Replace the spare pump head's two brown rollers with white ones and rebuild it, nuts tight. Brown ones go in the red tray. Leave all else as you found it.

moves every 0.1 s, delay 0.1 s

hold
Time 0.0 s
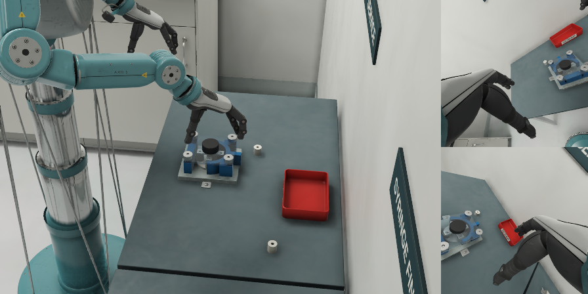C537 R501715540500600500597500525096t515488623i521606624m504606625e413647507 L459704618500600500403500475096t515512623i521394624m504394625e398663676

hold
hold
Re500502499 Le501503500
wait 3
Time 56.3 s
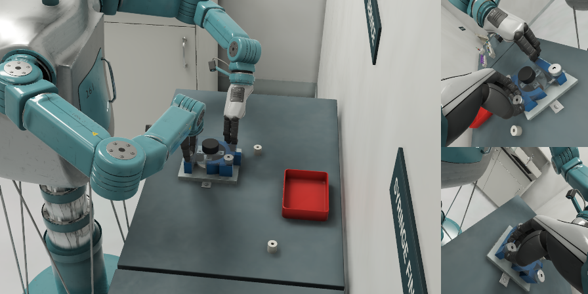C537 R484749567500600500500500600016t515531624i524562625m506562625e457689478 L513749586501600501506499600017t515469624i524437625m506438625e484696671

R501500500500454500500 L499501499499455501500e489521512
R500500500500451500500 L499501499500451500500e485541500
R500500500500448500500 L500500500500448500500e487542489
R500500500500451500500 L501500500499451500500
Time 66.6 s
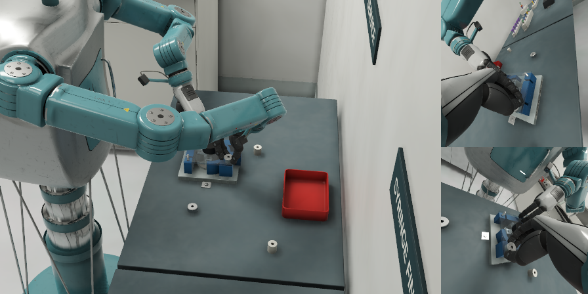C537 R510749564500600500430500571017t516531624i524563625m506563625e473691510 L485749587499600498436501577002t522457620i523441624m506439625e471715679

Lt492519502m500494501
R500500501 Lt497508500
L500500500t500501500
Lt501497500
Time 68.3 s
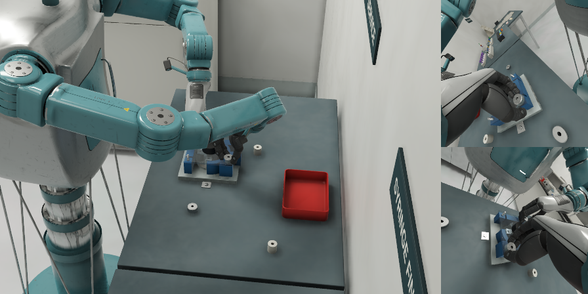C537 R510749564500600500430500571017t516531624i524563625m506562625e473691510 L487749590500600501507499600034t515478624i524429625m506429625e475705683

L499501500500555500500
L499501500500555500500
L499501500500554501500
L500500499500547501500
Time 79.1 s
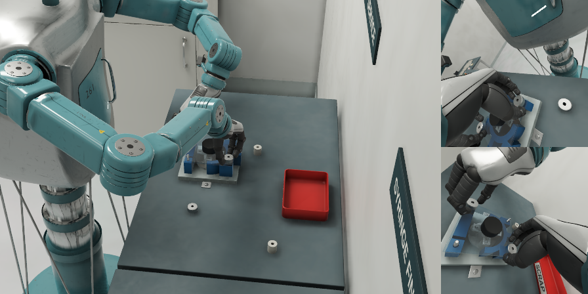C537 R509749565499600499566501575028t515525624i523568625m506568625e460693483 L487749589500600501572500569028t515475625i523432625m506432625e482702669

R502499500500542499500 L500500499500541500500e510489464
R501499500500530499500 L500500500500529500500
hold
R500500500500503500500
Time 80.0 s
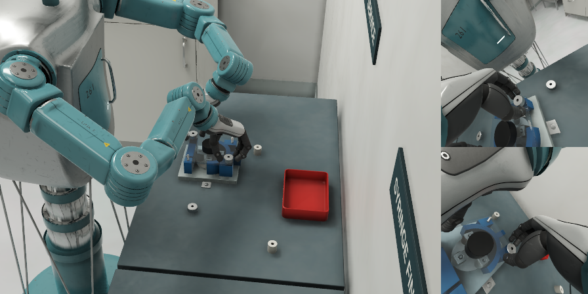C537 R510749564500600500597500523028t515525624i523568625m506568625e461703489 L487749589500600500599500517028t515475625i523432625m506432626e487698654

R500500499500499500500t500505500i500490500m500495500 L500501501500499500500t500494500i500505500m500506500
R500500499500497500500t500499500i500496500m500495500 L500501501500497500500t500495500i500501500m500506500
R501500500500493500500t500502500i500501500m500498500 L500500500500493499500t500498499i500502499m500501499
R501500500499482500500t500509498i499498499m500496498 L500500500500482499500t501492498i499506499m500503498
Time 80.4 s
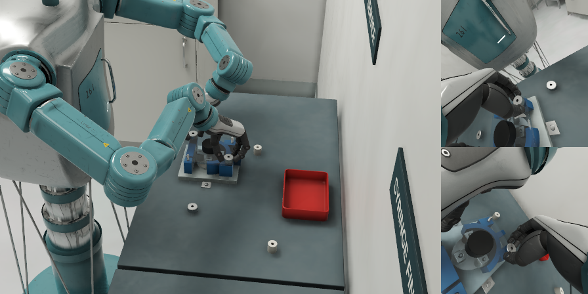C537 R510749564500600500597500526020t516528625i524562626m507563626e460703489 L487749589500600500598500520019t515471625i524436626m507437626e487698655

R500500500499470500500t500516496i499494498m500495497 L500501500500470500500t502486496i499509498m499506497
R500500500500461500500 L501500501500461500500t502488496i499507498e492502535
R500500500501457500500t500515495i499494498m499494497e499479489 L500500500500457500500t502487497i499508498m500506498
R501500499501456500500t500517494i499493498m499493497 L500500500500457500500t503487496m500506498
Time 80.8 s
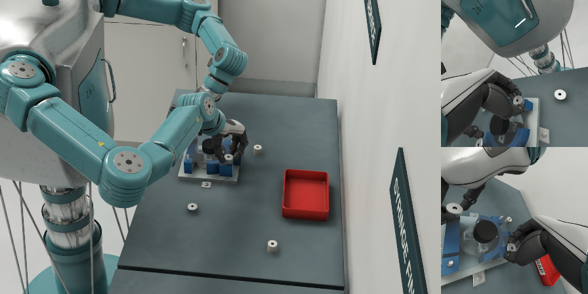C537 R510749564500600499575501566017t516530624i524562625m507563625e459699484 L487749589501600501579499561017t514469624i524437626m506438625e484700665

R501500499500457500500 L500500500499457500500t503485495i498509497m500507497
R502500500500457500500 L500500501499457500500t503484495
R502500500500454500500t499516495 L500500501500455500500t503482495i498510497m500507497
R502500500500451500500 L500501500500452500500e487506520
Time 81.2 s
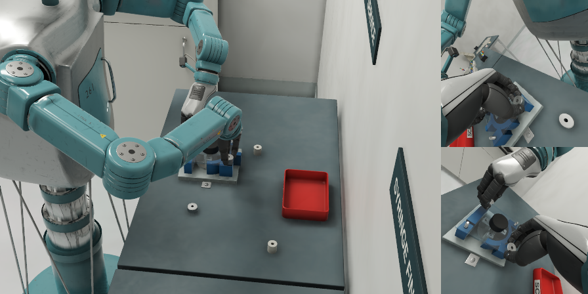C537 R510749564500600499521501598017t517531624i524562625m506563625e461694485 L487749589501600501527499596017t515470624i524438626m506438625e479700679

R502500501500450500500 L500501500500450500500
R502500501500449500500 L500500500499450500500
R501500501500448500500 L500501500500449500500
R501501501500446500500e522488560 L500501500500445500500
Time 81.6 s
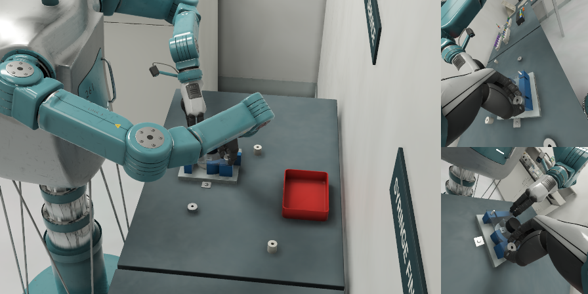C537 R510749564500600500451500587017t517531624i524563625m506563625e468696500 L487749589500600501457500590016t514470624i524438626m507438625e474704684

R501500501500446500500 L500501499500445500500
R501500502499452500500 L500500499500452500500
R501500502499463500500t498515495i498491497 L500500499500463500500
R500500501499480500500 L500500499501480499500
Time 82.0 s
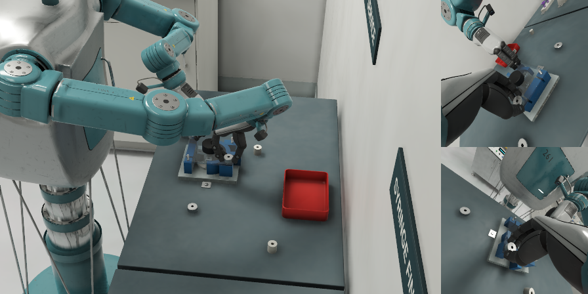C537 R510749564500600500406500533017t517531624i524563625m506563625e475691524 L487749589500600500408500539017t514470625i524438626m507438625e474715672

R500500501499493500500 L500500499501493499500
L500501499501499500500
Lt505482494
Rt498513496i499492498 Lt505484495i499508498
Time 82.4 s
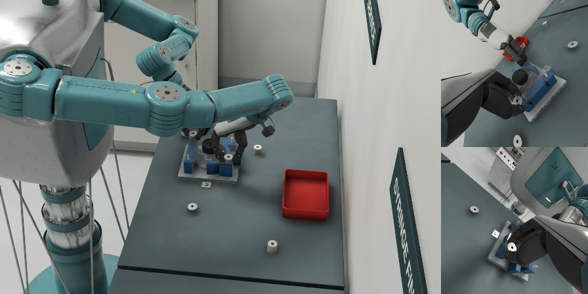C537 R510749564500600500403500522017t516531624i523563625m506563625e475690530 L487749589501600500404501528017t514470625i524438626m507438625e474718667

Rt499506498i500496499m500497499 Lt502493498i499504499m500503499
R500500502500501500500t500499500i500501500m500501500 L500500499501502500500t499500500i500499500m500499500
R500500502500511500500 L500501499501512500500t500501500
R500501501500526500500t500499500i499502500m500502500 L500501500501526501500t500501500i500498500m500498500
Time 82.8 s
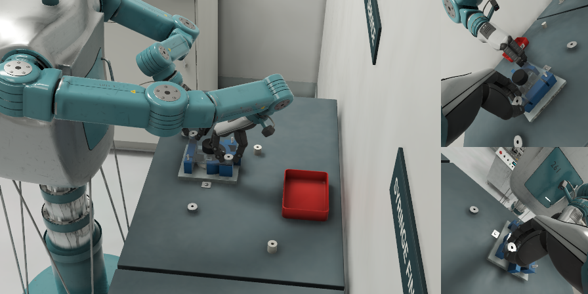C537 R510749564500600500403500525019t516530624i524564625m506564625e475690530 L487749589501600500405501531019t513472625i524437626m507437625e474718667

R500501500500540500500t500498500i499502500m500502500e495506450 L500501501501540501500t501502500i500497500m500498500
R500500500500551500500t500497500i500503500m500503500 L500501501501551501500t500503500i500496500m500496500
R500499499500554500500 L500500500500554501500t501504500i500495500m500495500e501469531
R499499499501552500500 L500500500499552501500t501502500m500497500e505466520
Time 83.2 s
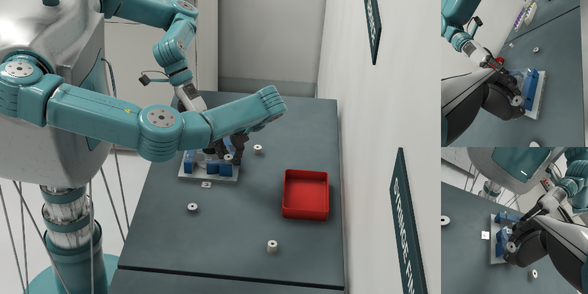C537 R510749564500600499435501576025t516527624i523567626m506567625e473693512 L486749589500600502441499580025t514474625i524434626m507434625e474710680

R499500500501550500500 L501500500499550500500t501500500
R499500500501549500500t499499500m500501500 L502500501500549500500
R500500500501548500500e482491465 L502500500500548501500i500501500
R500500500501546500500 L501499499500546501500
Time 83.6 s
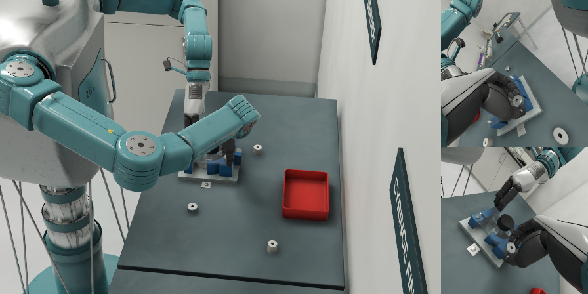C537 R510749564500600499503501600027t516526624i524568626m506568625e465694491 L487749589501600501509499600029t515475625i524431626m507432625e477699684

R499500500501543500500m501500500e489494482 L500499499500544501500
R498499501501542500500e488515491 L500500500500543500500
R499500501501546500500e487538501 L500501500500546500500
R501500500500550500500e491544511 L499500500500549500500
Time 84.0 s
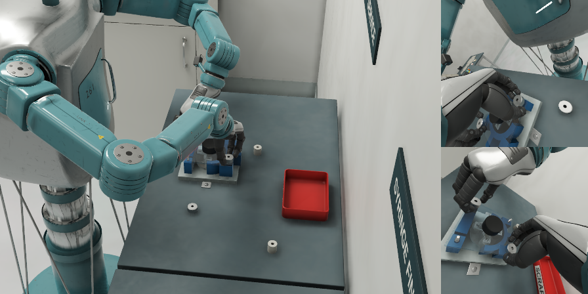C537 R509749564500600499561501579027t515526624i524568626m507568625e460694483 L487749589500600501567499574028t515475625i524432626m507432625e482698673

R502500499500547500500 L499500499500546500500
R502499500500541499500 L500500500500540500500e509493462
R501499500500527499500 L500500500500526500500
hold
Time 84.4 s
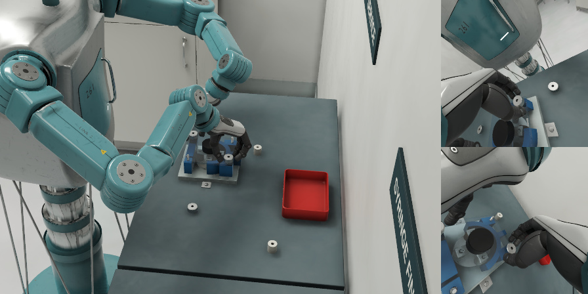C537 R510749565500600500596500527027t515526624i524568626m507568625e458707489 L487749589500600500598500520028t515475625i524432626m507432625e487697657

hold
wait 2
Rt500501500i500498500m500499500 Lt500497500i500503500m500502500
R500501500500499500500t500506500i500494500m500493500 L501500500500499500500t500494500i500507500m500507500
R500501500500497500500t500509500m500495500 L501500500500498500500t500494500m500505500
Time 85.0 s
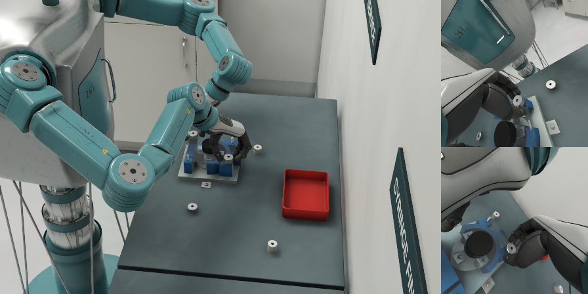C537 R510749564500600500597500523027t515526624i524568626m507568625e459708490 L487749589500600500599500517027t515474625i524433626m507432625e487696655

R500500500500494500500t500504500i500494500m500495500 L500500500500494500500t500494500m500505500
R501500500500483500500t500501499i500498499m500499499 L500500500500483500500t501498500m500501500
R501501500500471500500t500508497i499496498m499496498 L500500500500470500500t501492497i499506498m500504498e496501527
R500501499500461500500t501515495i499494497m499494497 L500501501500460500500t502486495i498509497m499506497
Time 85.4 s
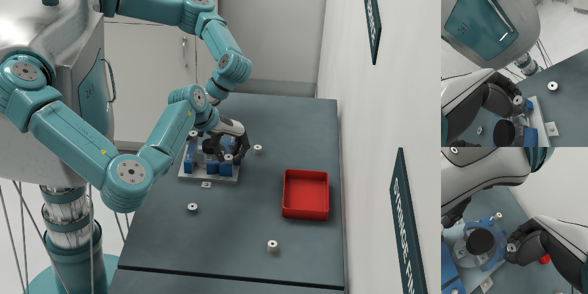C537 R510749564500600500594500535020t515528625i524562626m507564625e458707488 L487749589500600500596500528019t514471625i524436626m507436626e487696658

R500500499500455500500t501516495i499493498m499493498e501479488 L500501501500455500500t502482494i498511497m499508497
R501499499500453500500t500516496 L501500500500453500500i498510497
R501499499500453500500t500515496 L500500500500453500500t503483495
R502500500500453500500 L500500500499454500500
